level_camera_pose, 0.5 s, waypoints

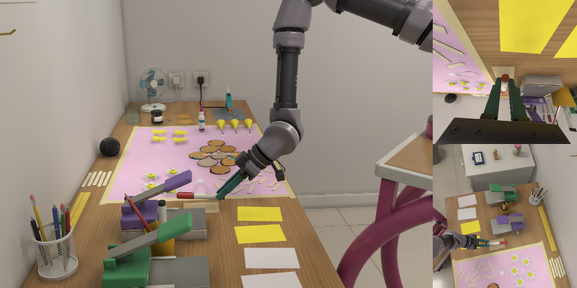R 10 514 985, -68 74 5, -8 0 -100, 15. Camera 562, 0 35 94, 100 1 0
R502629496432574505492500400015

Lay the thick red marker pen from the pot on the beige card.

R502635496432573505492500400000
